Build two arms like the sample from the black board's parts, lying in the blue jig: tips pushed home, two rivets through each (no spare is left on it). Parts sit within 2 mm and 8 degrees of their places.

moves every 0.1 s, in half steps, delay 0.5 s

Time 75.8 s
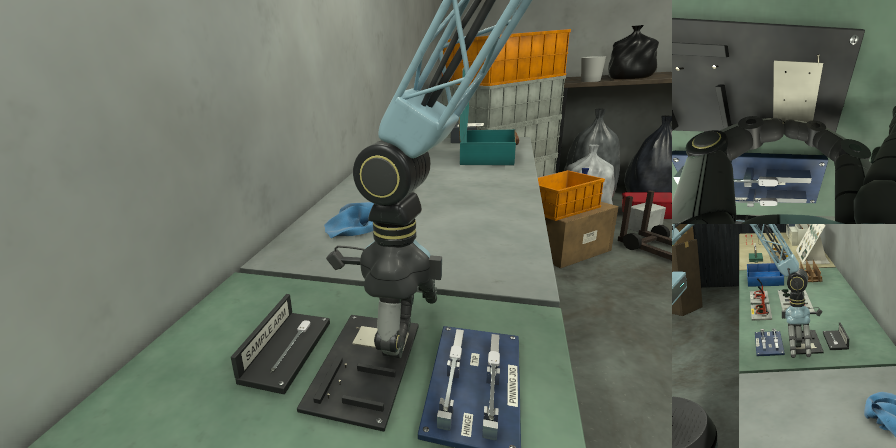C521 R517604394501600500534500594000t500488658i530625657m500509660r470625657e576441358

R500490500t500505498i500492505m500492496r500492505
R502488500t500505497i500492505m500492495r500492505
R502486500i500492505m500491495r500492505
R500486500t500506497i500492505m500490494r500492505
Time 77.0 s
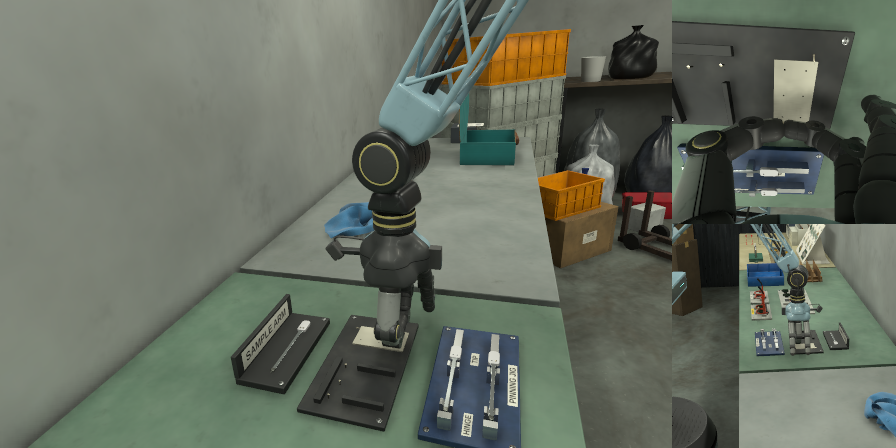C521 R517600395501600500534500594000t500489657i530598675m500507660r470598675e577439357

R521466488
R545472475m500486492
R571484462t500508495e540458480
R586494453e542458481
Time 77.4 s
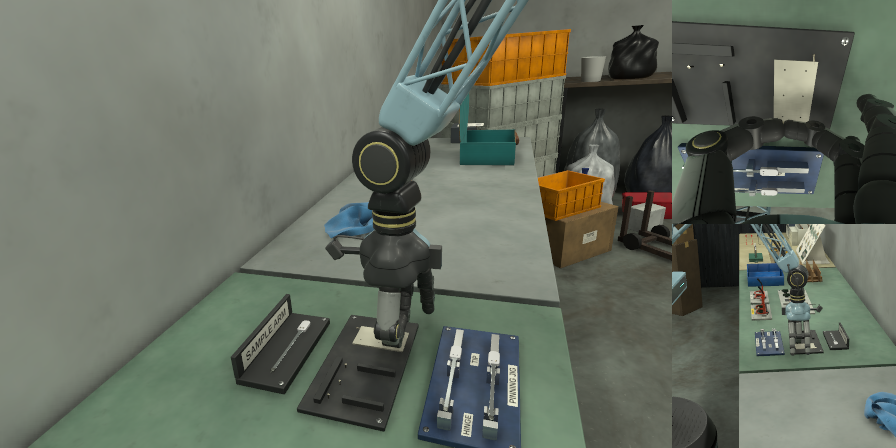C521 R517600395501600500534500594000t500489657i530595676m500507660r470595676e578439356

R592498450500500498500e541460478
R588500452
R577502457
R564504465
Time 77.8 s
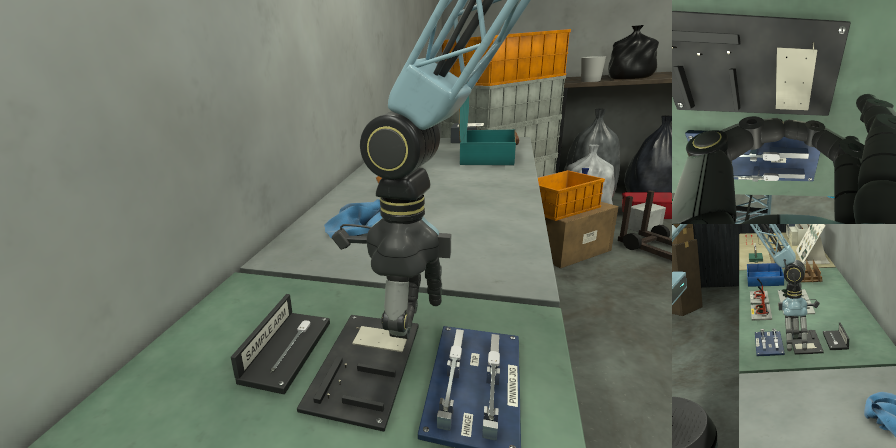C521 R523594391500600500534500594000t500489657i530595676m500507660r470594676e584432353

R541512478
R521518488
R509516495
hold
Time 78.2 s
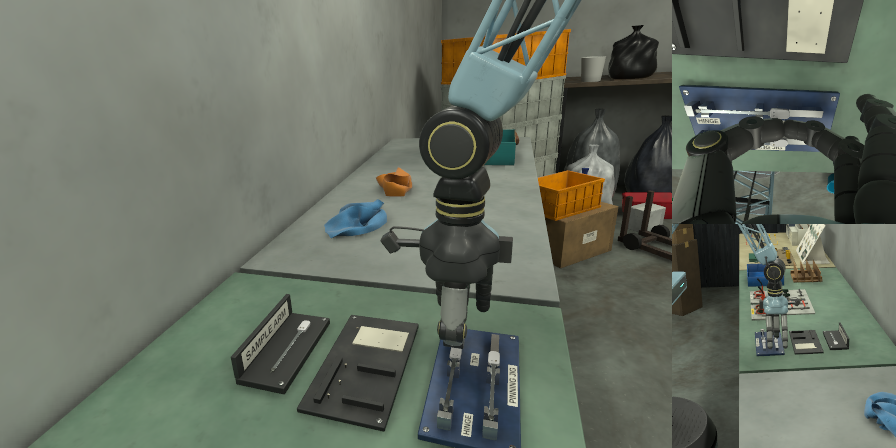C521 R541593381501600501534499594000t500489657i530595676m500507660r470594676e592424348

hold
hold
R494504499
R490506497
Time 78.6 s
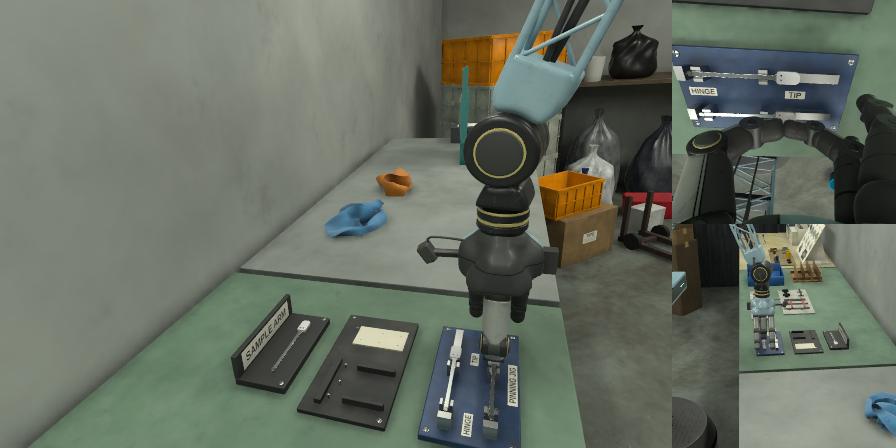C521 R549596377501600501534499594000t500489657i530595676m500507660r470594676e592424348

R490508497
R496506500
R500504500
R500502500
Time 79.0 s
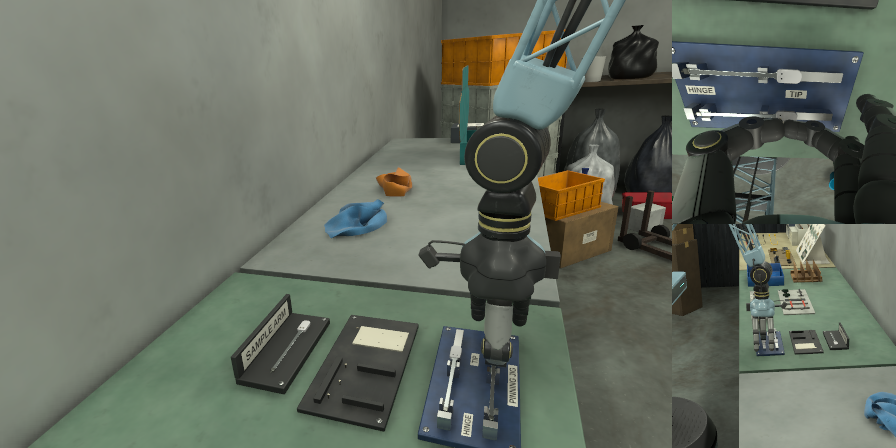C521 R549596377501600501534499594000t500489657i530595676m500507660r470594676e592424348

R500502500
R500502500
R500504500
hold
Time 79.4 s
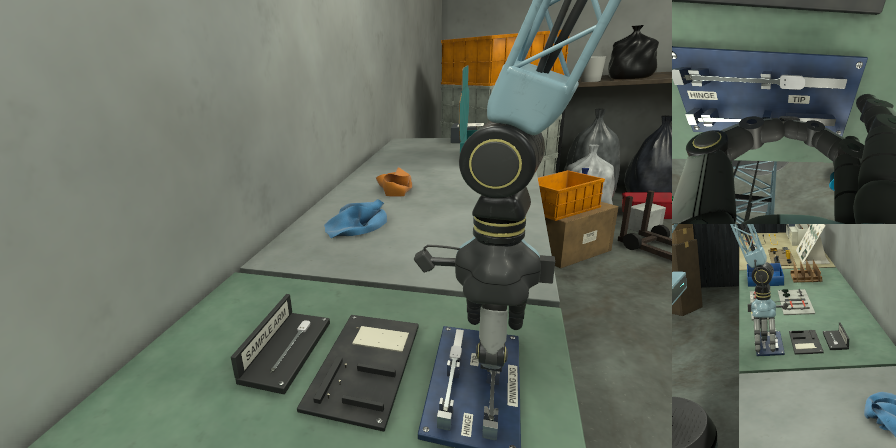C521 R547598377501600501534499594000t500489657i530595676m500507660r470594676e590425348

R500504500
hold
hold
R500500500
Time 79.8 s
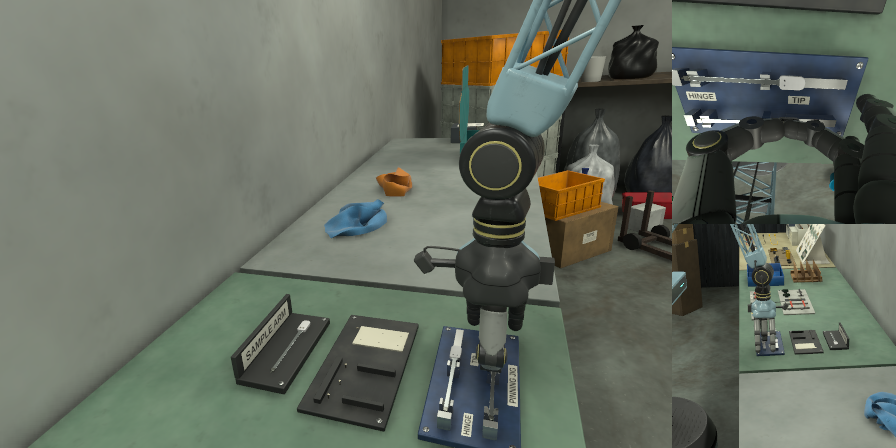C521 R547598377501600501534499594000t500489657i530595676m500507660r470594676e590425348

R500496500
hold
hold
hold
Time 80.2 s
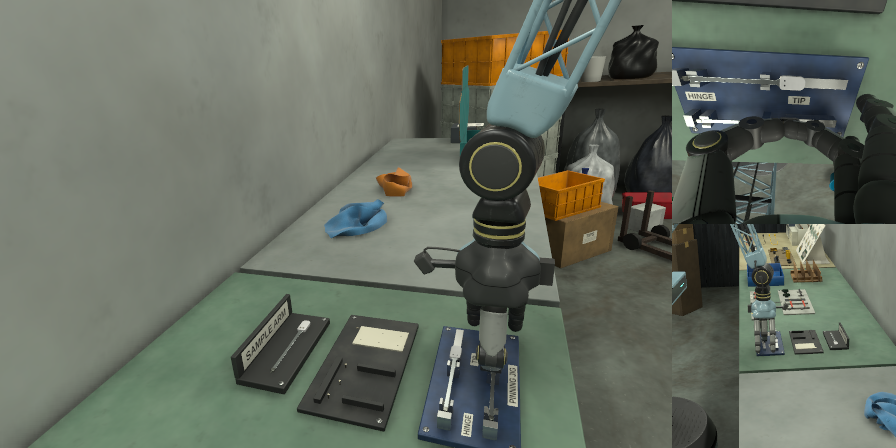C521 R547598377501600501534499594000t500489657i530595676m500507660r470594676e590425348

R502502500
R502504500
hold
R500502500
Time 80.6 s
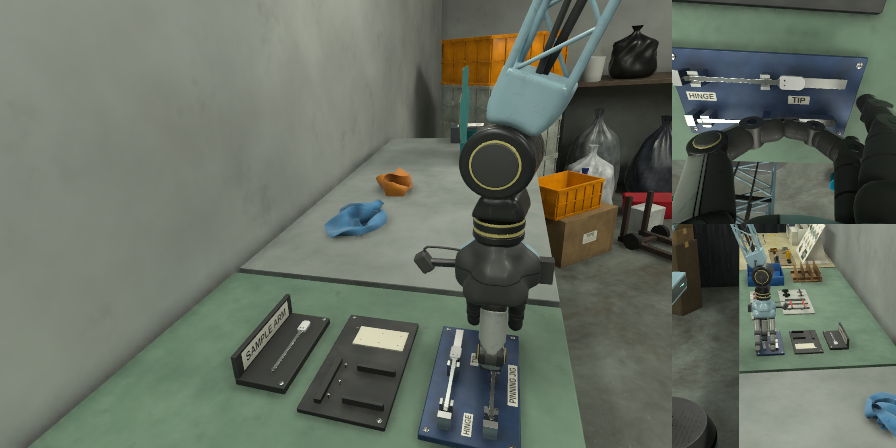C521 R547598377501600501534499594000t500489657i530595676m500507660r470594676e590425348

R500504500
hold
hold
R500500500
R500498500
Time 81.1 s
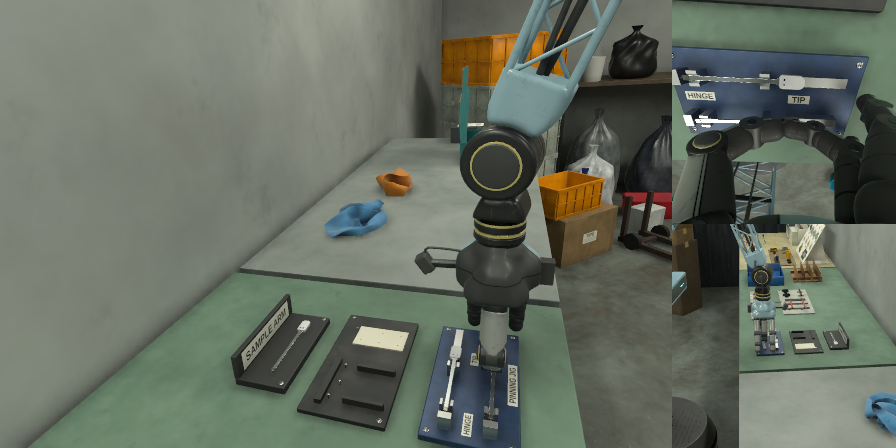C521 R547598377501600501534499594000t500489657i530595676m500507660r470594676e590425348

R500496500
hold
R500500500
hold
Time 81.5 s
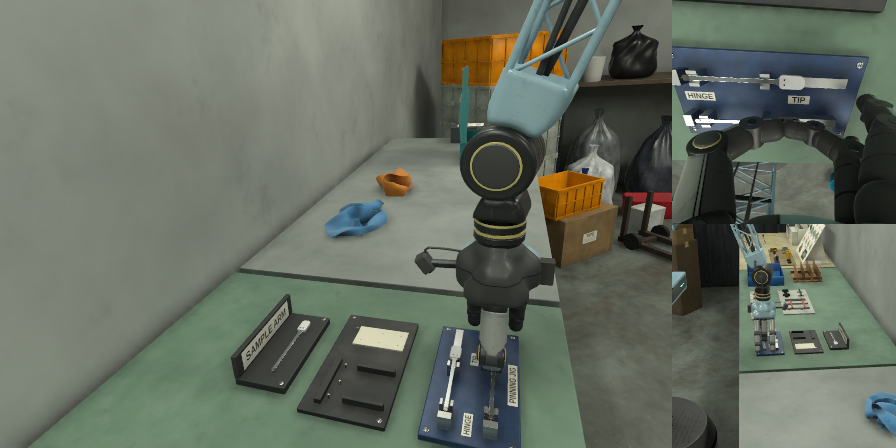C521 R547598377501600501534499594000t500489657i530595676m500507660r470594676e590425348

R500504500
hold
R500504500
hold
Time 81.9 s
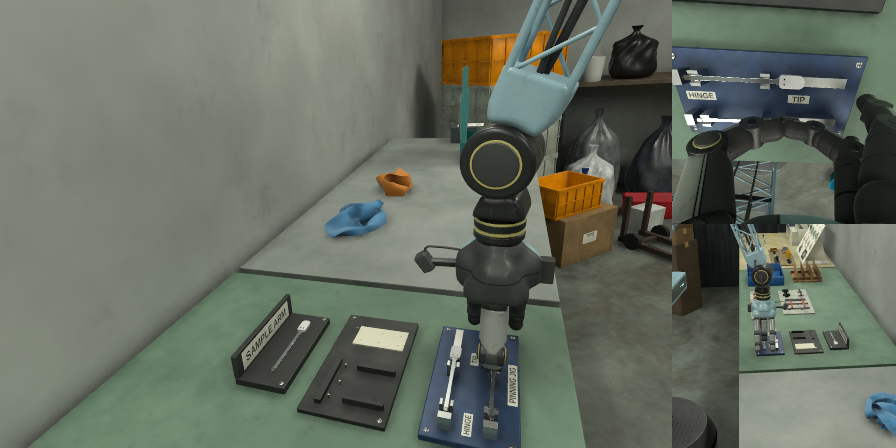C521 R547598377501600501534499594000t500489657i530595676m500507660r470594676e590425348

hold
hold
R500500500
R500498500
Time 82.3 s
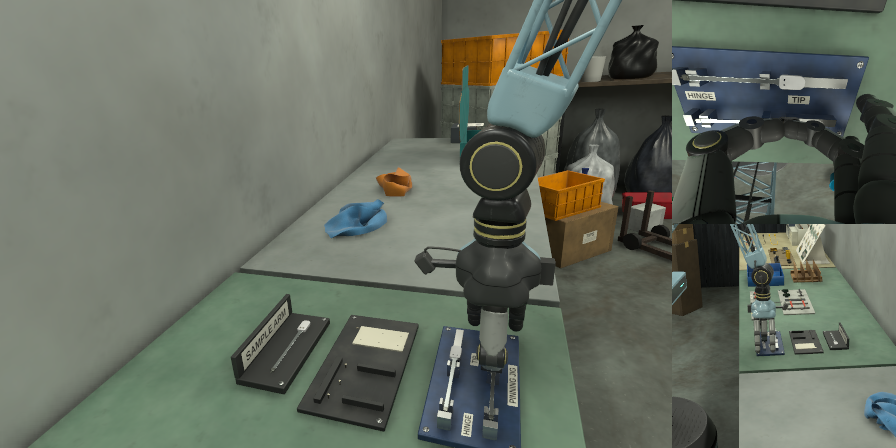C521 R547598377501600501534499594000t500489657i530595676m500507660r470594676e590425348

R500496500
hold
R500500500
hold
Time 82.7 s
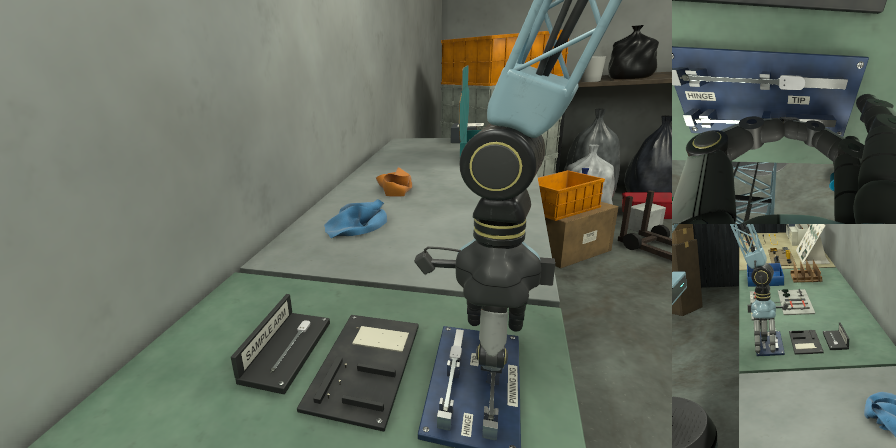C521 R547598377501600501534499594000t500489657i530595676m500507660r470594676e590425348

R500504500
hold
R500504500
hold
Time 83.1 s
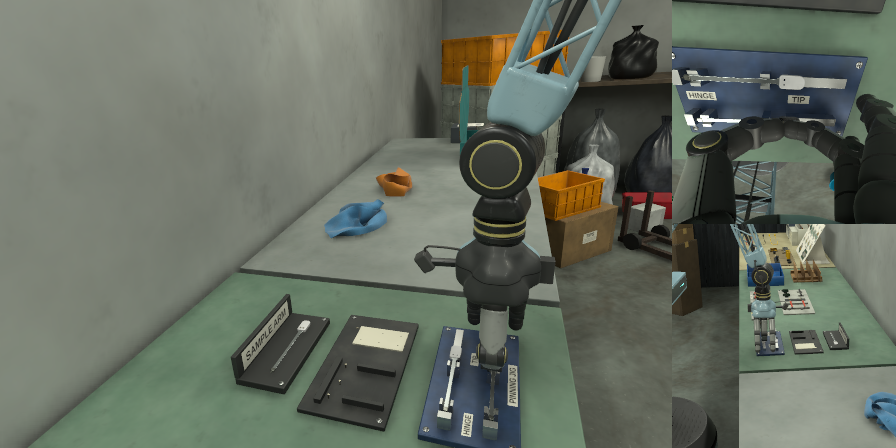C521 R547598377501600501534499594000t500489657i530595676m500507660r470594676e590425348

hold
hold
hold
hold
